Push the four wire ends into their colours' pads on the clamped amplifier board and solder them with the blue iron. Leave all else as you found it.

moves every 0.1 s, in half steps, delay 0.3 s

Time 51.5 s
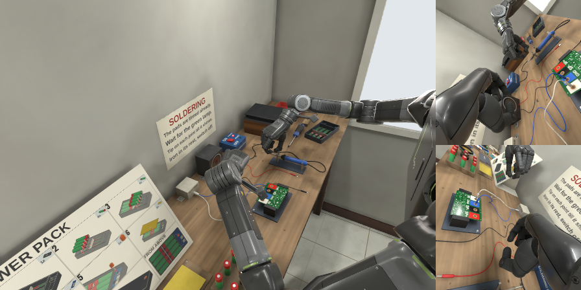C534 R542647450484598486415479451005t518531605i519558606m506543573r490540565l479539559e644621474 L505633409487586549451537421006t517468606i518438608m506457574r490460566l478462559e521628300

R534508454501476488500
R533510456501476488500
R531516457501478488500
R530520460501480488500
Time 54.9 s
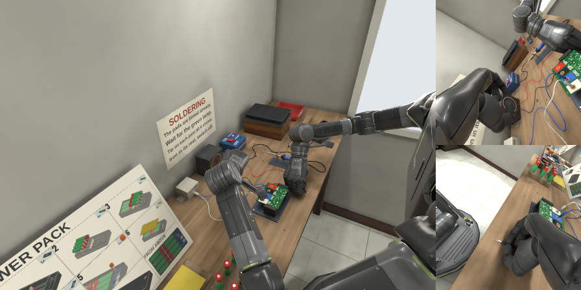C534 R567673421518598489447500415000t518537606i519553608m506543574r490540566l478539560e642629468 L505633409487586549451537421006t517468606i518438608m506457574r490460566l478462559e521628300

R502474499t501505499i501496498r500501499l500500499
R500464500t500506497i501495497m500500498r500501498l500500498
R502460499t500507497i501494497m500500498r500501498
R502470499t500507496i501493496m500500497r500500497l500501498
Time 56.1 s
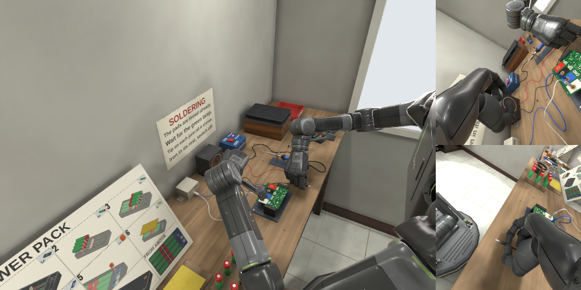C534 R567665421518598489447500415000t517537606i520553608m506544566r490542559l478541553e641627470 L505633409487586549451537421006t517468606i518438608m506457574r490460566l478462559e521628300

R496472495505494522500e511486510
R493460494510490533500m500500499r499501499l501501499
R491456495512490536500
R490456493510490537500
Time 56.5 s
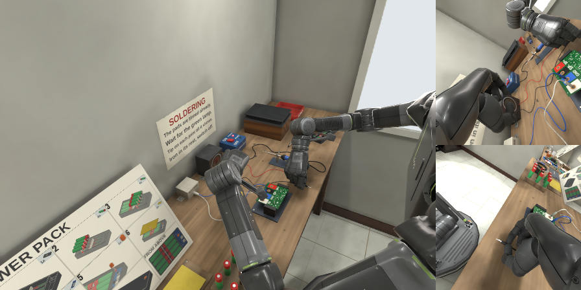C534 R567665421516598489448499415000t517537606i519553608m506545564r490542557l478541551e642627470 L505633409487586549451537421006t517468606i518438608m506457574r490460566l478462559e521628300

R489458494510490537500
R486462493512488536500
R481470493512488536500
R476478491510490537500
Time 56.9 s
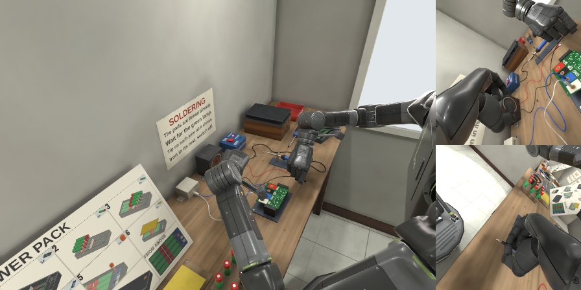C534 R564657420494600497454494411000t517537606i519553608m506545563r489543556l478542551e645624472 L505633409487586549451537421006t517468606i518438608m506457574r490460566l478462559e521628300

R473484488510490537500
R470486487510490537500
R468490488512490536500
R468490488512490536500
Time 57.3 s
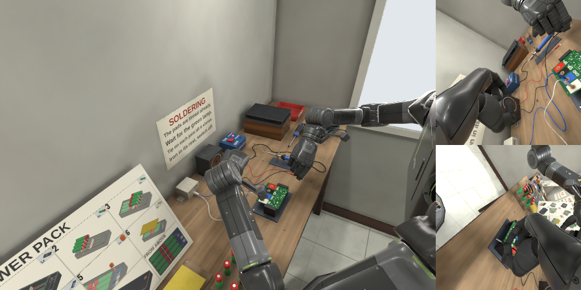C534 R559651419469595503463491408000t517537606i519553608m506545563r489543556l478542551e648624472 L505633409487586549451537421006t517468606i518438608m506457574r490460566l478462559e521628300

R468490488513488538500
R468492488511488539500
R469492490510490537500
R467492491510490537500
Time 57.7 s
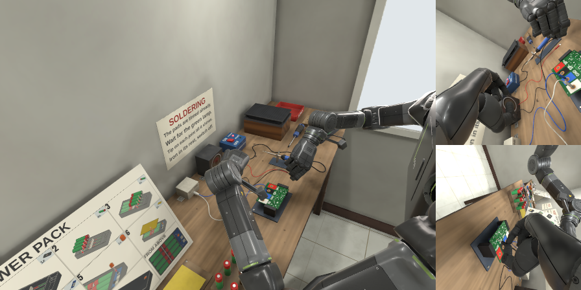C534 R552649417449586507471490405000t517537606i519553608m506545563r489543556l478542551e648626471 L505633409487586549451537421006t517468606i518438608m506457574r490460566l478462559e521628300

R467492491512490536500
R465496492512490536500
R466500493510490537500
R464506494510490537500
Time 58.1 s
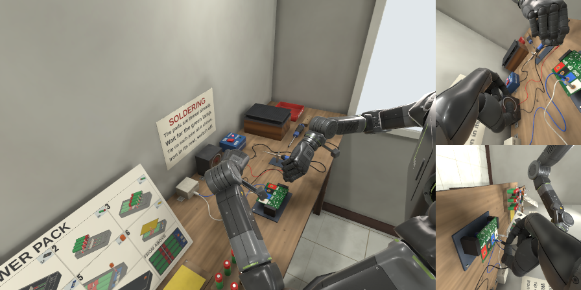C534 R545647415428569508481492402000t517537606i519553608m506545563r489543556l478542551e649630469 L505633409487586549451537421006t517468606i518438608m506457574r490460566l478462559e521628300

R463512497510488537500
R471514498510492531500
R484508503506496517500
hold
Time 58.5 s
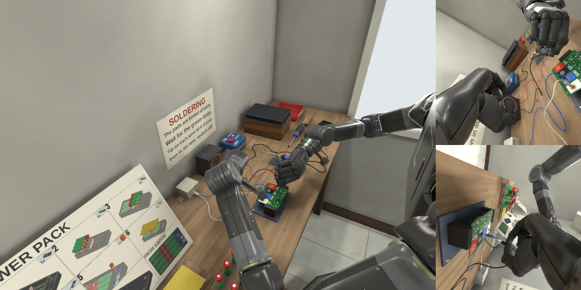C534 R536646414411546507490496401000t517537606i519553608m506545563r489543556l478542551e649632467 L505633409487586549451537421006t517468606i518438608m506457574r490460566l478462559e521628300

hold
hold
R504512498506500504500
R502526499511500506500
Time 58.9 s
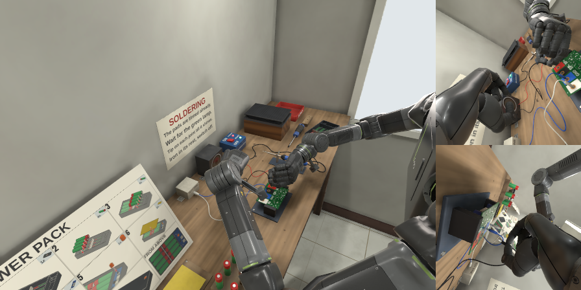C534 R532647414406533505495500400000t517537606i519553608m506545563r489543556l478542551e648633466 L505633409487586549451537421006t517468606i518438608m506457574r490460566l478462559e521628300

R502532499511500506500
R502526499508502503500
R502514499
hold
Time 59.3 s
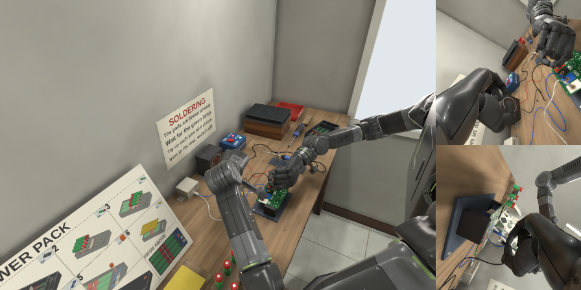C534 R532651414405530506495504400000t517537606i519553608m506545563r489543556l478542551e648634466 L505633409487586549451537421006t517468606i518438608m506457574r490460566l478462559e521628300

hold
R501500497
hold
R501504497
R502508499
R502510499
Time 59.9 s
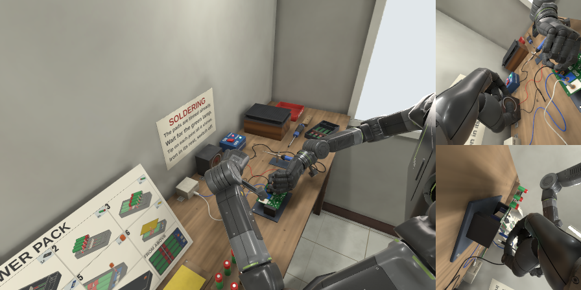C534 R532653414405529508494507400000t517537606i519553608m506545563r489543556l478542551e649635465 L505633409487586549451537421006t517468606i518438608m506457574r490460566l478462559e521628300

R502508499
R504506500t503513492i502489492
R504508500t503515491i503486491
Rt504517489i503484489
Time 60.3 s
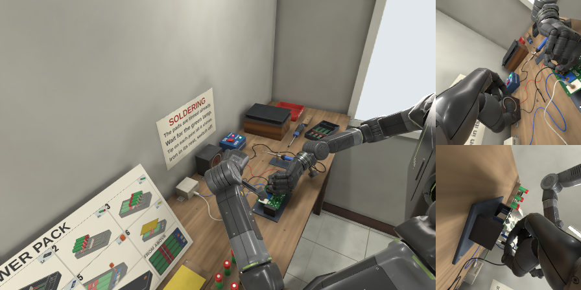C534 R532655414405529508494507400000t517537606i519553608m506545563r489543556l478542551e649635464 L505633409487586549451537421006t517468606i518438608m506457574r490460566l478462559e521628300

Rt504519487i503482486
Rt505521485i505481484
Rt505523484i505479483
hold
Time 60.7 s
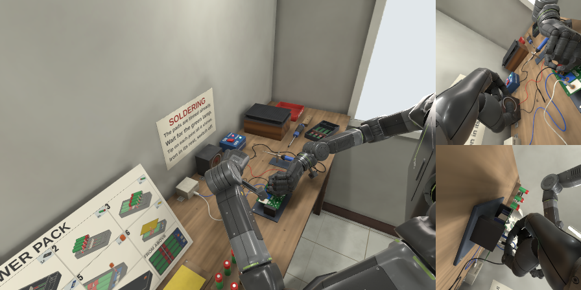C534 R532655414405529508494507400000t517537606i519553608m506545563r489543556l478542551e649635464 L505633409487586549451537421006t517468606i518438608m506457574r490460566l478462559e521628300

R503510501
R503516503t505523483
R504524505
R505530506
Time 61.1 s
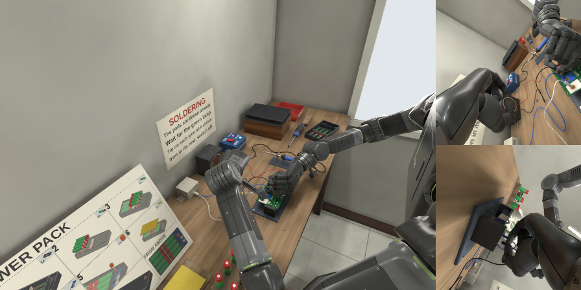C534 R532655414405529508494507400000t517538607i519552608m506545563r489543556l478542551e649635464 L505633409487586549451537421006t517468606i518438608m506457574r490460566l478462559e521628300

R505526506
hold
hold
hold
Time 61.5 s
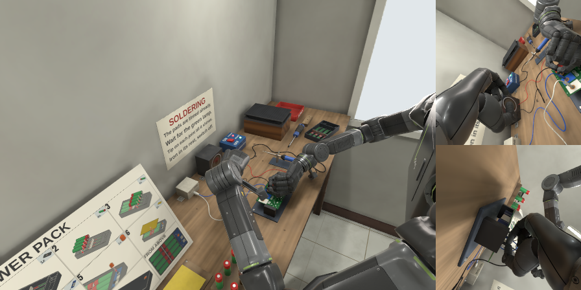C534 R532657414404528508494506400000t517538607i519553608m506545563r489543556l478542551e649635465 L505633409487586549451537421006t517468606i518438608m506457574r490460566l478462559e521628300

R503510501
R502500499t505518488i504483487
R502498499t501506496i501494496
Rt500499500i500501500
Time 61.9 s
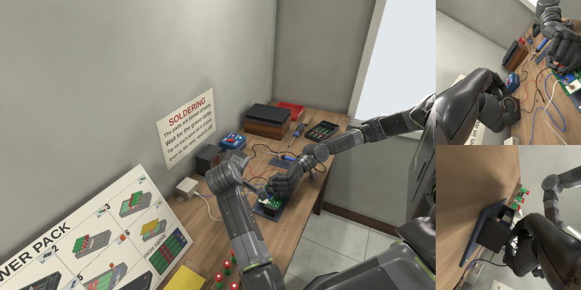C534 R532657414404528508494506400000t515538606i519553609m506545563r489543556l478542551e649635465 L505633408487586549451537421006t517468606i518438608m506457574r490460566l478462559e521628300

hold
Rt500498500i500502500
Rt500497500i500503500
Rt501494500i499507500m500500502r500499501l500499501
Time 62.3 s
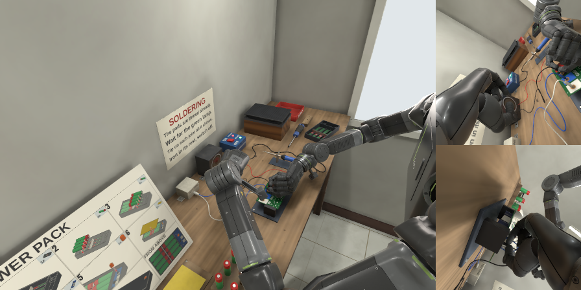C534 R532657414405530508494506400000t515538606i519553609m506545563r489543556l478542551e649635465 L505633409487586549451537421006t517468606i518438608m506457574r490460566l478462559e521628300

Ri499508500m500499505r500500503
Rt502497500i499505499m500498507r500499504l501498505
Rt502500500m500499507l500499504
R504496498m500500505r501497504l501499506
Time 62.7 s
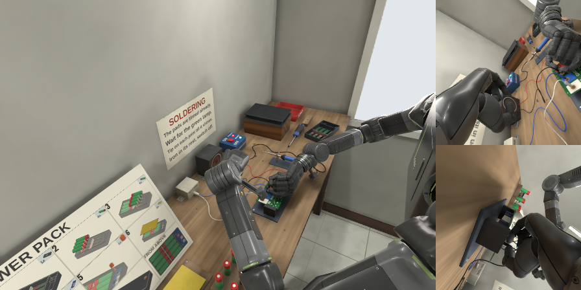C534 R532657414405529508494507400002t515534606i519557609m506545564r489543556l478542551e649635465 L505633409487586549451537421006t517468606i518438608m506457574r490460566l478462559e521628300

R514490498501500497500r500498504
R528484498500500496500m500500502r500499504l501499503
R534478502500500489500m500500502r500500502
R532474503500500480500r500500502l500500501
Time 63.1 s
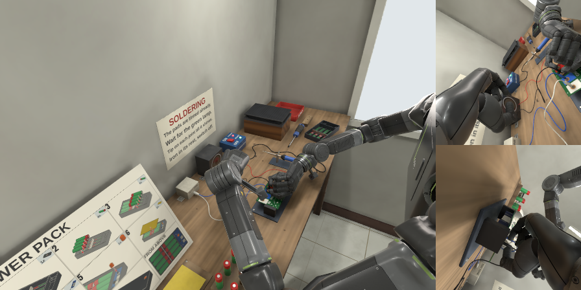C534 R532657414405529508494507400006t517532606i518562608m506543572r490541561l478540556e649635465 L505633409487586549451537421006t517468606i518438608m506457574r490460566l478462559e521628300

R527472505500500471500
R521472508500502465500
R518474511500502461500
R517476512499502459500
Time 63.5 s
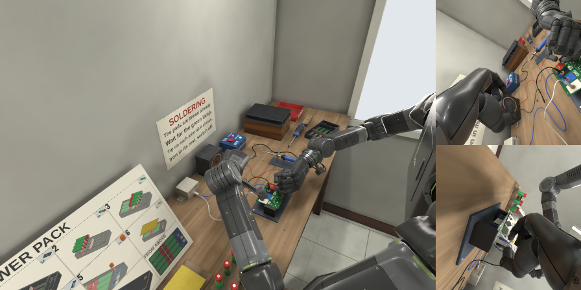C534 R537654414406534508494507400006t517532606i518562608m506543574r490540565l479539559e653633466 L505633409487586549451537421006t517468606i518438608m506457574r490460566l478462559e521628300

R516482517499502459500
R517490519499502459500
R518498525501500460500
R517502527501500458500
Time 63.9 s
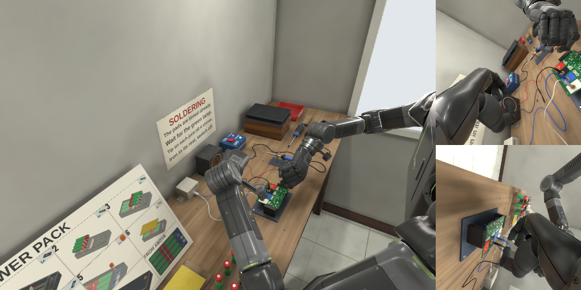C534 R542650416420559509495508400006t517532606i518562608m506543574r490540566l479539560e648628470 L505633409487586549451537421006t517468606i518438608m506457574r490460566l478462559e521628300

R516506530499502459500
R516506530499502459500
R516508530501502458500
R516508530501502460500
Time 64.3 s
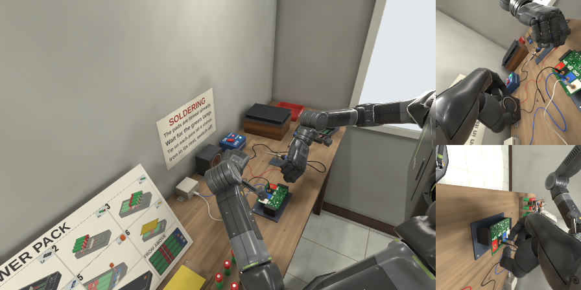C534 R546650421439579509497509400006t517532606i518562608m506543574r490540566l479539560e641622473 L505633409487586549451537421006t517468606i518438608m506457574r490460566l478462559e521628300

R516508530501502460500
R518508529499502459500
R516510530499502459500
R516512530499502459500
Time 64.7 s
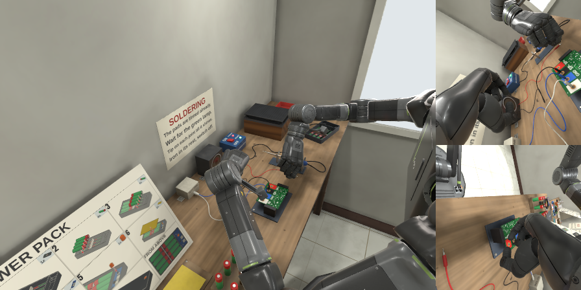C534 R550652427464593509498509400006t517532606i518562608m506543574r490540566l479539560e635618474 L505633409487586549451537421006t517468606i518438608m506457574r490460566l478462559e521628300

R517512532501502458500
R516516530501502460500
R516524530501502460500
R515532528500502461500
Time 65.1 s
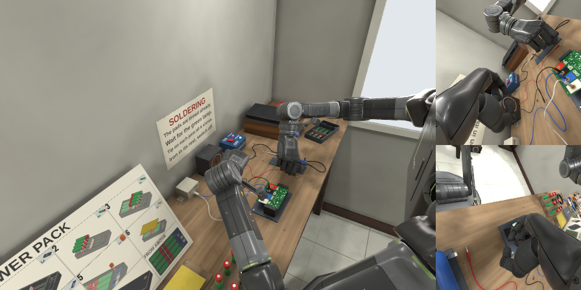C534 R555655434492599509499509400006t517532606i518562608m506543574r490540566l479539560e628616473 L505633409487586549451537421006t517468606i518438608m506457574r490460566l478462559e521628300

R515540528501500462500
R514540526500500465500
R510526517501500478500
hold
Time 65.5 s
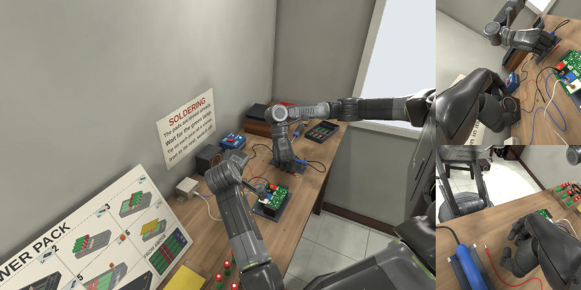C534 R559660440520598508500509400006t517532606i518562608m506543574r490540566l479539560e620615471 L505633409487586549451537421006t517468606i518438608m506457574r490460566l478462559e521628300

R503500501502500499500
R502498499
hold
R504504500t500495501i499505500
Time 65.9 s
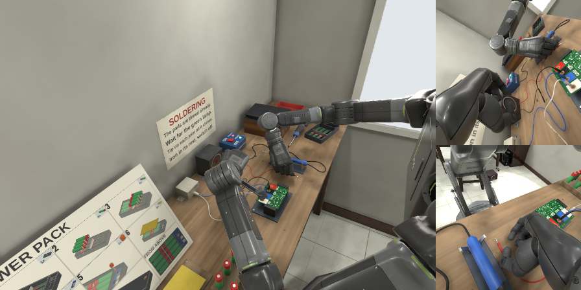C534 R561665444536593508502508400006t517532606i518562608m506543574r490540566l479539560e616616468 L505633409487586549451537421006t517468606i518438608m506457574r490460566l478462559e521628300

R511514500
R517522499t500496500
R517524499i500501500
R513522500
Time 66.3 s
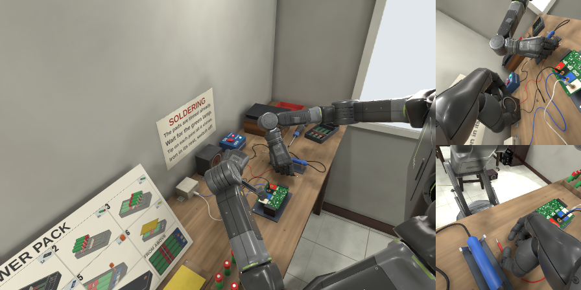C534 R561666444536593509502509400007t517531607i518563608m506543574r490540566l479539560e616616468 L505633409487586549451537421006t517468606i518438608m506457574r490460566l478462559e521628300

R507520501
R504514500
hold
R502502499
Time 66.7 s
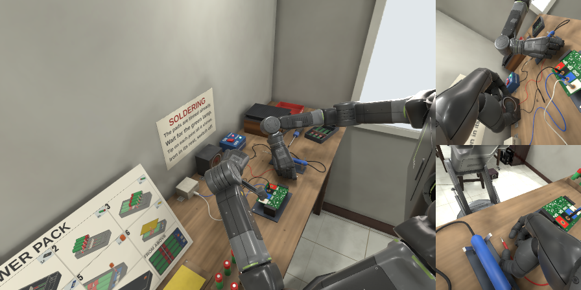C534 R564670444536593508502508400013t517527607i517567608m506543574r490540566l479539560e618618468 L505633409487586549451537421006t517468606i518438608m506457574r490460566l478462559e521628300

Rt500505500i500496501
hold
Ri500496501
Rt500502500i500495500
Ri501495500
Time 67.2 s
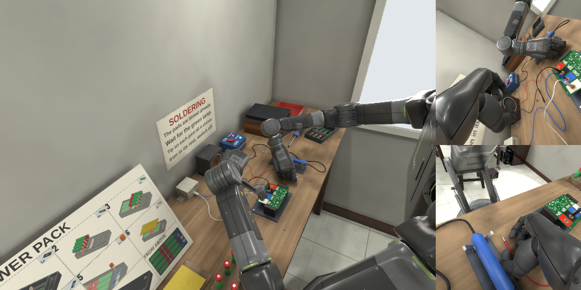C534 R564672444536593508502508400012t517528607i518566607m506543574r490540566l479539560e618619468 L505633409487586549451537421006t517468606i518438608m506457574r490460566l478462559e521628300

Rt500502500i500495500
Rt500503500i500496501
Rt500498500i500496501
Ri500496501
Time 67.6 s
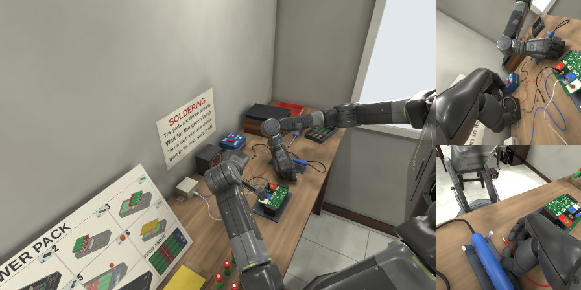C534 R564672444536593508502508400004t517532607i518560607m506543574r490540566l479539560e618619468 L505633409487586549451537421006t517468606i518438608m506457574r490460566l478462559e521628300

Ri501495500
Rt501505498i501497498m500500499
Rt501515493i502489492m500500497r500500498l500500498
Rt502519490i503486490r500500497
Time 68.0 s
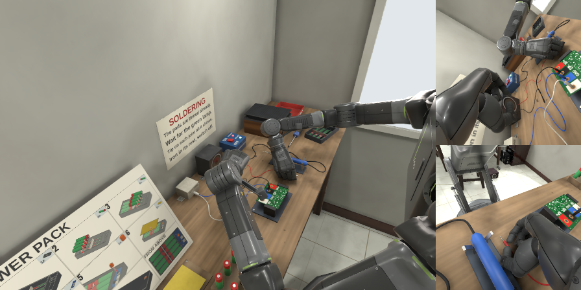C534 R564672443536593508502508400002t517532607i519555608m506543574r490540566l479539560e618619468 L505633409487586549451537421006t517468606i518438608m506457574r490460566l478462559e521628300

Rt501515492i502488492m500500497l501500497
Rt501512494i501490494m500500497r500500497
Rt501510495i502491495m500500497r500500497l501501498
R502492499m500500497l501501498
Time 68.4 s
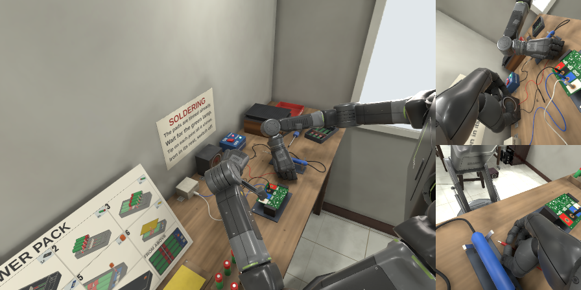C534 R564673444536593509502508400000t518536606i520552607m506543572r490540564l478539558e618619468 L505633409487586549451537421006t517468606i518438608m506457574r490460566l478462559e521628300

R502482499i502491494m500500497r500500497l500500498
R502468499m500500497l500500498
R502458499
R502462499m500500497r500501498l500501498
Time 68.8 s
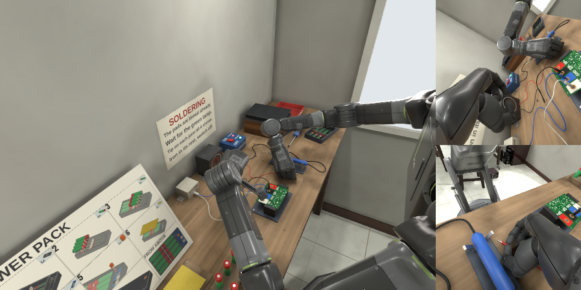C534 R564672444536593509502509400000t518536606i519552607m507543568r490540561l479540555e618619468 L505633409487586549451537421006t517468606i518438608m506457574r490460566l478462559e521628300

hold
hold
Rm500501499r500501499l500501499
hold
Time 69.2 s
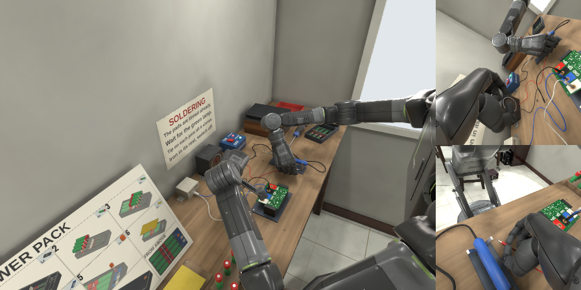C534 R564666444536593509502509400000t518536606i519552607m507543565r490540558l479540553e619617469 L505633409487586549451537421006t517468606i518438608m506457574r490460566l478462559e521628300

R501496497499498503500
R498482495500498515500m500501500r499501499l500500499
R497468493500500529500
R496458491499500538500e547486525
R497458488498500538500
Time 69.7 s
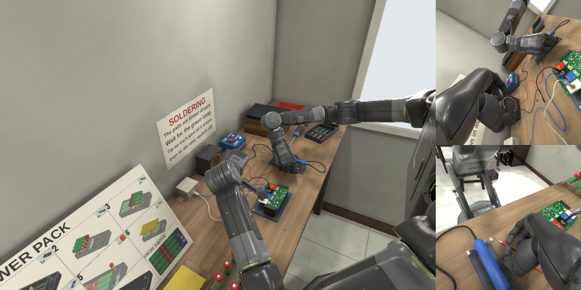C534 R564665444536593509502508400000t518536606i519552607m507544563r490541557l478542552e619616469 L505633409487586549451537421006t517468606i518438608m506457574r490460566l478462559e521628300

R495458489498500538500
R494464487498500538500r500501500
R492468486498500538500
R489472481498500538500
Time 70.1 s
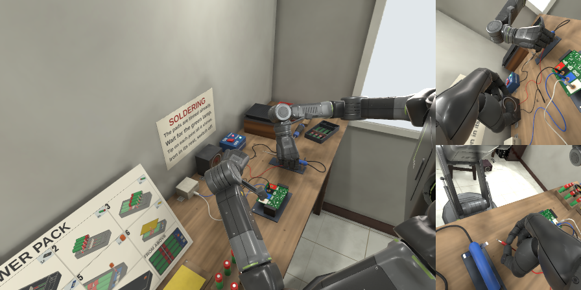C534 R562658442514599509501509400000t518536606i519552607m507545563r490542556l478542551e627614474 L505633409487586549451537421006t517468606i518438608m506457574r490460566l478462559e521628300

R486478478498500538500
R483484473498500538500
R480488472499500540500
R480492470500500539500
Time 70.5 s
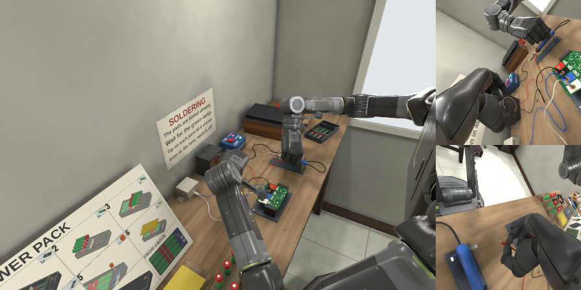C534 R559652439488599507498507400000t518536606i519552607m507545563r490543556l478542551e635614476 L505633409487586549451537421006t517468606i518438608m506457574r490460566l478462559e521628300

R480492470499500538500
R479492468498500538500
R479492468498500538500
R479492468499500540500
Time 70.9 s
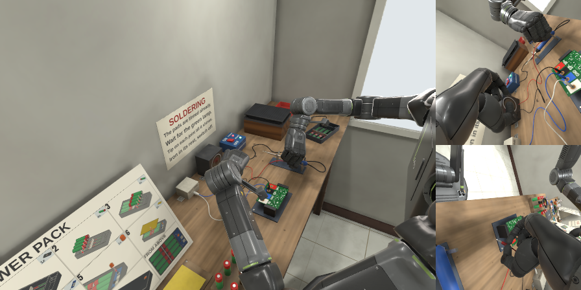C534 R555649434465593507497506400000t518536606i519552607m507545563r490543556l478542551e642617476 L505633409487586549451537421006t517468606i518438608m506457574r490460566l478462559e521628300

R477492469499500540500
R477492469499500540500
R478494471498500538500
R478496471499500540500e519524485
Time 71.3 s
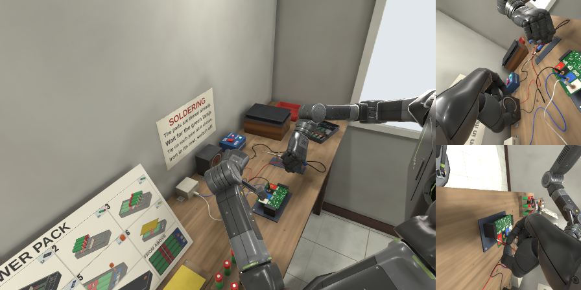C534 R549648428439579506495504400000t518536606i519552607m507545563r490543556l478542551e647621474 L505633409487586549451537421006t517468606i518438608m506457574r490460566l478462559e521628300

R476500476500500539500
R474504481500500539500
R470510487498498538500t501509495
R471514494499500536500
